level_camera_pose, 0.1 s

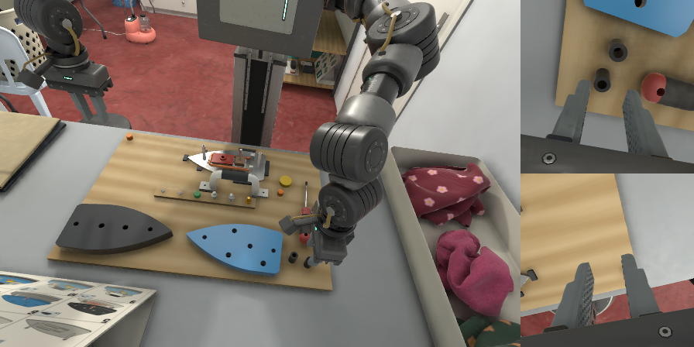R -340 403 491, 0 100 0, -99 0 12, 28. L 173 514 234, -1 100 1, 7 -1 100, 32. Camera 1367, 8 75 65, 99 -11 0
R415601373500600500401500512028 L543629308499600501507499600032

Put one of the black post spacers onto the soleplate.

L544630307500600500507500600032
